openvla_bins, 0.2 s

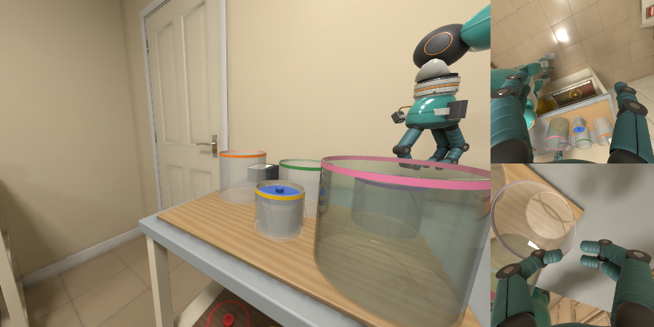R 383 13 349, 6 98 17, 100 -7 7, 23, tips 0 -22 128, 12 19 130, -12 18 130. L -380 -181 -50, 0 98 18, -51 -16 85, 126, tips 0 75 145, 12 -74 147, -12 -74 147. Base. Head -35 10. Camera 1084, 0 -98 -18

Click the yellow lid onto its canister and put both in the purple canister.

128 128 128 128 128 128 47 128 127 130 128 131 130 128 131 130 128 128 128 128 128 128 255 128 128 128 128 128 128 128 128 128 111 119 116 128 128
